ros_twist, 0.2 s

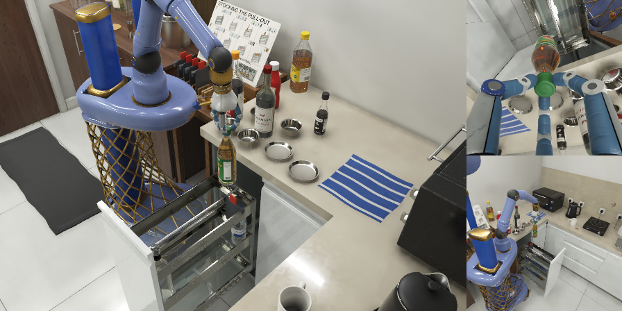R 486 -170 661, 7 1 -100, -26 96 -1, 25, tips 0 -19 145, 19 10 146, -19 11 146. Base. Camera 980 -1163 1480, -33 69 -65, 90 43 1

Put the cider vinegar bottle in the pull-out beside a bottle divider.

twist: {linear: {x: -0.019, y: -0.019, z: -0.204}, angular: {x: 0.03, y: 0.01, z: -0.19}}
gripper: {position: 0.010}
thumb: {thumb_x: 0.000, thumb_y: 0.000, thumb_z: 0.000}
index: {index_x: 0.000, index_y: 0.000, index_z: 0.000}
middle: {middle_x: 0.000, middle_y: 0.000, middle_z: 0.000}
cmd_vel: {linear: {x: 0.000, y: 0.000}, angular: {z: 0.00}}
